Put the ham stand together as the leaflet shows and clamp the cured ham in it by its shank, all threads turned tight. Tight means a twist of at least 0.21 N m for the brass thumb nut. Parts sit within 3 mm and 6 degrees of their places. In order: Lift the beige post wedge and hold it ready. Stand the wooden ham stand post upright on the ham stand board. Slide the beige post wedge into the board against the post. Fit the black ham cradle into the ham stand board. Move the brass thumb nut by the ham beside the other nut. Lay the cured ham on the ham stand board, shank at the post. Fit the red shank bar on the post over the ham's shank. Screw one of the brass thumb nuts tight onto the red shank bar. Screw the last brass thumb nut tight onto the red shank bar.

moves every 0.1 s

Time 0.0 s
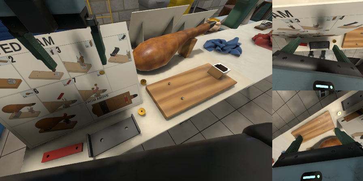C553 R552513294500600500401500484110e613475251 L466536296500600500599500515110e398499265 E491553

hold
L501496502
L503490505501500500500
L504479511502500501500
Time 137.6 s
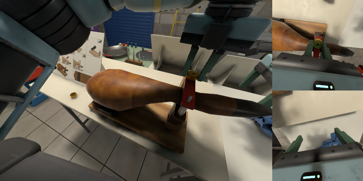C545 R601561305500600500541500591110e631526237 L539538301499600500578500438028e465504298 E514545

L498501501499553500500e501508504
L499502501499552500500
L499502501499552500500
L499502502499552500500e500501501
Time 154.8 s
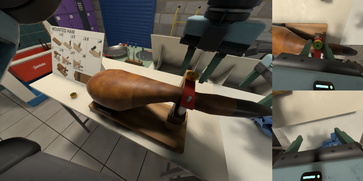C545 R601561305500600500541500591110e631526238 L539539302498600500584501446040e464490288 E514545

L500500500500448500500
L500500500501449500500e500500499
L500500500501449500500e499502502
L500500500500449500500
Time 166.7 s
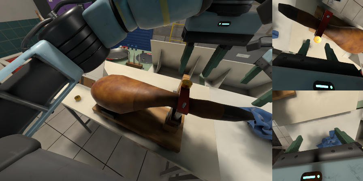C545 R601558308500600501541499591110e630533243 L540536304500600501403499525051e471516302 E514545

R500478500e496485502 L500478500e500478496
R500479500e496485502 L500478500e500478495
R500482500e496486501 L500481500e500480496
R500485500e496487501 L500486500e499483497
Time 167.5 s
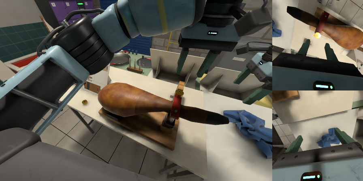C545 R603563313500600500541500591110e629540248 L541541310499600500403499525051e472519305 E514545

L500497499500500500500
L500499499
L498500500
L492502501500499500500e489496504
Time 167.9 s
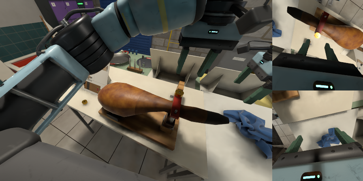C545 R603562313500600500541500591110e629540249 L541541310499600500403499525051e472519305 E514545

L482505503500496500500e475492508
L466509504500493500500e458491513
L453514505500490500500e443488513
L444516506500488500500e432480507
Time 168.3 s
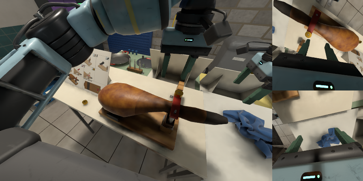C545 R603563314500600500541500591110e629540249 L528545311499600501401499516051e455515310 E514545

L440517507500486500500e432486503
L440516506500485500500e436497501
L440518506499484500500e438509500
L440517508499483500500e439512496
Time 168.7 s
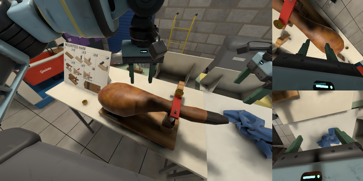C545 R603563313500600500541500591110e629540249 L502553314500600501400500493051e426513310 E514545

L439517508500482500500e440513491
L439518508500480500500e442514486
L440518509499478500500e444516482
L441519511499477501500e448517479
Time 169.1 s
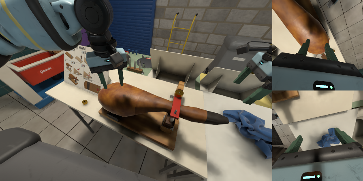C545 R603563313500600500541500591110e629540249 L475561317501600500407501464051e400520304 E514545

L442522512500476501500
L444525514500475501500
L446527516500475500500
L449530518500477500500
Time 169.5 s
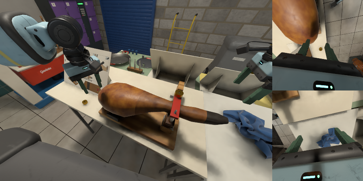C545 R603563314500600500541500591110e629540249 L451572324501600500427500432051e381529293 E514545

L452534520500482501500
L455537523500489501500
L457539524500495501500
L460539524
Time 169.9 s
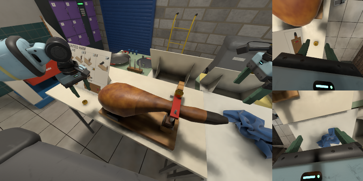C545 R603563314500600500541500591110e629540249 L431588333500600499441499419051e371538285 E514545

L466537523501500500500
L474530518
L483520512
L492509507
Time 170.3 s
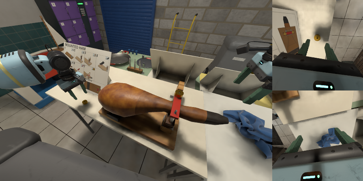C545 R603563314500600500541500591110e629540249 L420600340500600499441500419051e369542282 E514545

hold
hold
hold
hold
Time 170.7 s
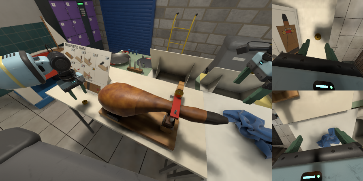C545 R603563314500600500541500591110e629540249 L419601341500600500441500419051e369543282 E514545

L501505499
L501511499
L501520499
L501527500500499500500e502503503
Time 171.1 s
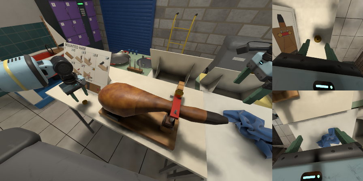C545 R603563314500600500541500591110e629540249 L419606341500600500441500419051e369544282 E514545

L501529499
L500524500
L500517500
L500511500
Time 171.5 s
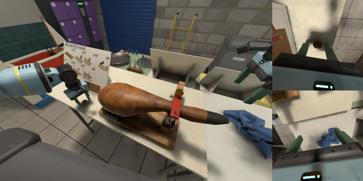C545 R603562313500600500541500591110e629540249 L419617341500600500442500419051e370545283 E514545

hold
hold
L500500500500500500492
hold
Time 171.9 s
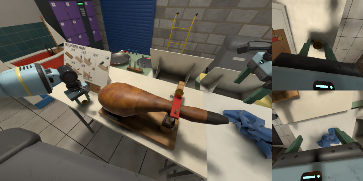C545 R603562313500600500541500591110e629540249 L419618341500600500442500419043e370546283 E514545

L500501500500500500492
hold
L500500500500500500492
hold
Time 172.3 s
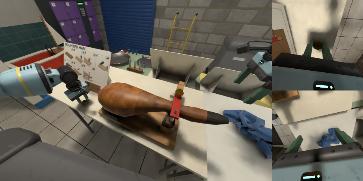C545 R603563313500600500541500591110e629540249 L419618341500600500442500419030e370546283 E514545

L500500500500500500492
hold
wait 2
L500496500500500500492
L501491499
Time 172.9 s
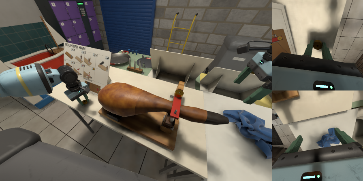C545 R603563313500600500541500591110e629540248 L419617341500600500442500419028e370546283 E514545

L503481494500497501500
L506473488500492501500
L511467481500487500500
L516464475499483500500
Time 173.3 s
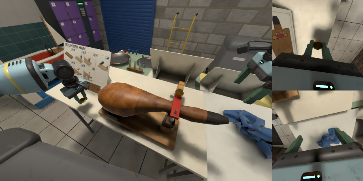C545 R603562313500600500541500591110e629540248 L421609337499600500449500414028e368543281 E514545

L521463472499480500500
L526464472500478499500e500487500
L530466473500477499500e504487505
L533467475499477500500
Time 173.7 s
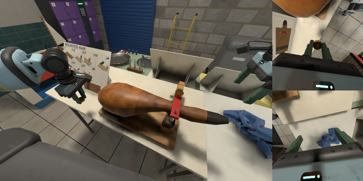C545 R603562313500600500541500591110e629540249 L431593325500600501477501403028e368539281 E514545

L537469477499478500500
R500500500 L540470479499478499500
L542472480499478499500
L543474481500478499500e528478524
